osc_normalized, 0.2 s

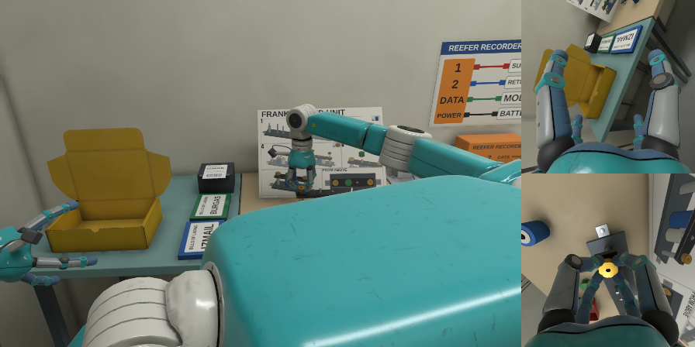R 619 -154 80, 0 0 -100, 20 -98 0, 19, tips 0 -16 122, 17 0 122, 0 16 122, -16 0 122. L 373 426 182, 69 -62 -37, -71 -68 -19, 126, tips 0 73 123, 73 0 123, 0 -73 123, -73 0 123. Base. Camera -232 238 532, 88 -27 -40, -31 -95 -3

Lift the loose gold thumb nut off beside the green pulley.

[0.001, -0.002, 0.002, 0.000, 0.002, 0.672, 0.93, 0.000, 0.000, 0.000, 0.000, 0.000, 0.000, 0.000, 0.000, 0.000, 0.000, 0.000, 0.000, 0.000, 0.000, 0.000, 0.000, 0.000, 0.000, -1.00, 0.000, 0.000, 0.000, 0.000, 0.000, 0.000, 0.000, 0.000, 0.000, 0.000, 0.000, 0.000, 0.000, 0.000, 0.000]
